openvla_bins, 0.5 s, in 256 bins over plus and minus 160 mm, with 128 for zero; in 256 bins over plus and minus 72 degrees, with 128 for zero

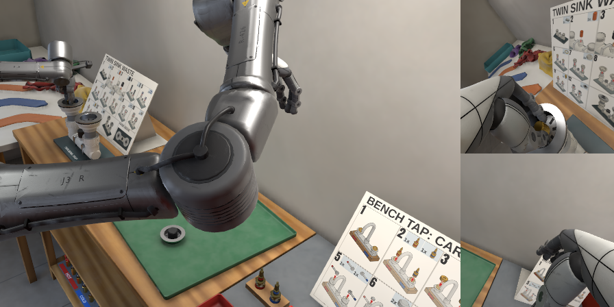R 62 -90 844, -5 86 51, 88 -20 42, 104, tips 9 -10 133, 25 112 135, 7 113 135, -11 113 131. L -596 -202 1551, -5 86 52, 44 48 -76, 14, tips 16 -34 134, 26 -62 136, 7 -65 135, -11 -43 71. Base. Camera 843, 5 -86 -51

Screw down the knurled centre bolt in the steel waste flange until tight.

128 128 128 128 128 128 255 128 128 128 128 128 128 128 128 128 128 128 128 128 128 127 124 190 165 0 128 122 126 128 132 127 128 131 127 128 128 124 128 128 128
